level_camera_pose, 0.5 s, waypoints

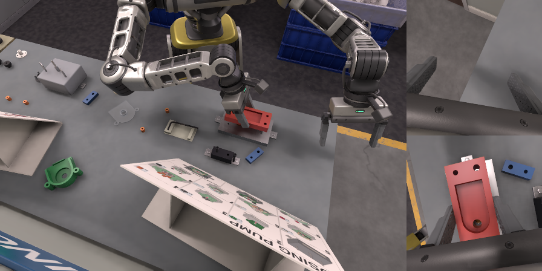R 122 603 418, 40 91 -14, -34 0 -94, 55. L 372 572 309, 11 90 -41, -98 18 13, 110. Base. Camera 673, -2 86 50, 100 2 0
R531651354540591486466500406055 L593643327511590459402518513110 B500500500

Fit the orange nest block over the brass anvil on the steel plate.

R531659355540591486466500406045
